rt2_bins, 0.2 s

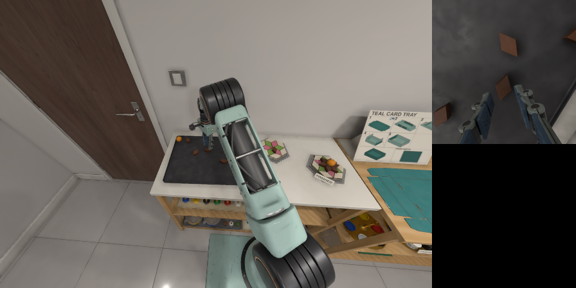R 599 226 66, 1 0 -100, 75 66 0, 38. Base. Camera -1 140 714, 68 4 -73, 6 -100 0

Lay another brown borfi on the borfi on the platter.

0 129 128 120 128 128 126 185 128 128 128
